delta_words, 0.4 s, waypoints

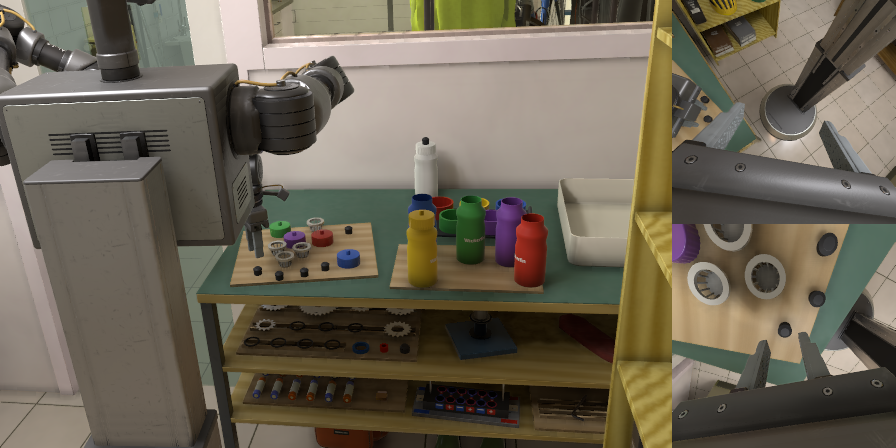R -248 753 1536, 1 100 0, 45 0 -89, 37. L -424 541 1429, 37 77 -53, -82 0 -57, 95. Base. Camera 830, -3 41 91, 100 7 0

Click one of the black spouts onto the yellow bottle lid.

R left 2 down 46 near 1 tipaway 0 L right 0 B500500500
